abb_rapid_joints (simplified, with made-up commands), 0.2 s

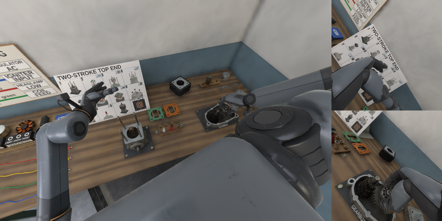R joints 43 125 -104 128 116 9 -26, 294 -512 101, 2 -2 -100, 100 8 1, 30, tips 14 22 123, 25 68 124, 6 70 124, -14 43 57. L joints 2 16 -12 119 -147 47 -88, 548 2 295, 37 -92 -10, -83 -38 40, 96, tips 17 13 122, 29 -106 123, 6 -107 125, -18 -107 121. Torso joints 716. Base. Camera 111 -31 678, 48 -27 -83, -48 -88 0
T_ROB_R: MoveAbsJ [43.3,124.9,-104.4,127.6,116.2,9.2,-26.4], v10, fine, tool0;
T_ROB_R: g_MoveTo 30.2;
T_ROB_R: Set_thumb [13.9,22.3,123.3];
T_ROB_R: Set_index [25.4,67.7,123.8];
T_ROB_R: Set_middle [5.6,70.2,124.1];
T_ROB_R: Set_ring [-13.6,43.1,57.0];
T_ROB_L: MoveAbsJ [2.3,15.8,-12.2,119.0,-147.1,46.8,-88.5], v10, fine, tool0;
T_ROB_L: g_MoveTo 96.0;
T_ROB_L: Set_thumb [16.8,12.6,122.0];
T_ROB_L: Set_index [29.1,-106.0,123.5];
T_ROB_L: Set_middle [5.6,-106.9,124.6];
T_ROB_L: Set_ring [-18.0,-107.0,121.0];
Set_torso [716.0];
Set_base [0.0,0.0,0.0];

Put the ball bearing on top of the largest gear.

T_ROB_R: MoveAbsJ [43.7,124.6,-104.8,127.0,115.1,8.9,-25.4], v20, fine, tool0;
T_ROB_R: g_MoveTo 22.4;
T_ROB_R: Set_thumb [13.9,21.3,123.3];
T_ROB_R: Set_index [25.4,68.7,123.8];
T_ROB_R: Set_middle [5.6,71.2,124.0];
T_ROB_R: Set_ring [-13.4,42.6,56.4];
T_ROB_L: MoveAbsJ [2.5,15.6,-12.2,118.9,-147.4,47.0,-88.4], v10, fine, tool0;
